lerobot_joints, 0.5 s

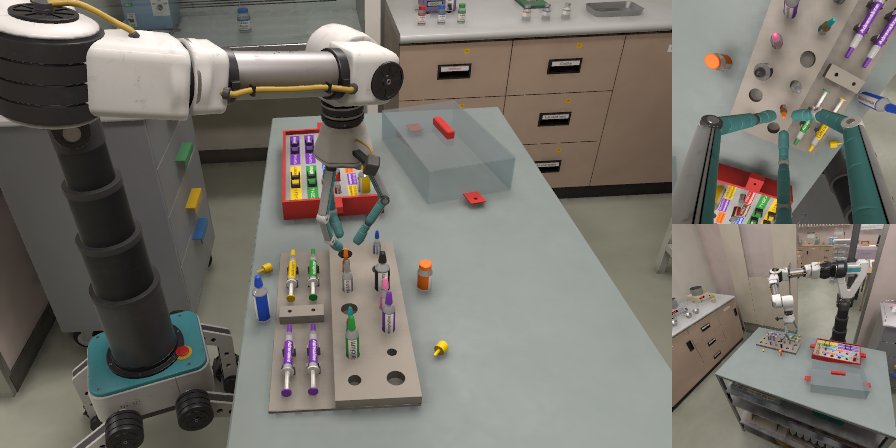R joints 67 87 -79 100 -93 79 35, 397 -480 88, -1 1 -100, -92 38 1, 25, tips 0 -19 200, 16 9 199, -17 9 200. Torso joints 462. Base. Camera 151 -1183 629, 26 78 -57, 94 -34 -4
{"j1.pos": 66.7, "j2.pos": 87.5, "j3.pos": -78.9, "j4.pos": 100.1, "j5.pos": -93.0, "j6.pos": 78.5, "j7.pos": 35.2, "grip.pos": 14, "thumb_x.pos": 0.0, "thumb_y.pos": -18.8, "thumb_z.pos": 199.6, "index_x.pos": 16.3, "index_y.pos": 9.1, "index_z.pos": 199.4, "middle_x.pos": -16.7, "middle_y.pos": 9.2, "middle_z.pos": 199.9, "t1.pos": 461.8, "forward.pos": 0.0, "left.pos": 0.0, "turn_left.pos": 0.0}

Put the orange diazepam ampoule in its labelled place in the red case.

{"j1.pos": 65.3, "j2.pos": 87.3, "j3.pos": -79.8, "j4.pos": 100.0, "j5.pos": -94.0, "j6.pos": 75.6, "j7.pos": 35.5, "grip.pos": 14, "thumb_x.pos": 0.0, "thumb_y.pos": -18.5, "thumb_z.pos": 199.7, "index_x.pos": 15.5, "index_y.pos": 9.2, "index_z.pos": 199.1, "middle_x.pos": -16.6, "middle_y.pos": 9.3, "middle_z.pos": 199.9, "t1.pos": 461.8, "forward.pos": 0.1, "left.pos": 0.0, "turn_left.pos": 0.0}
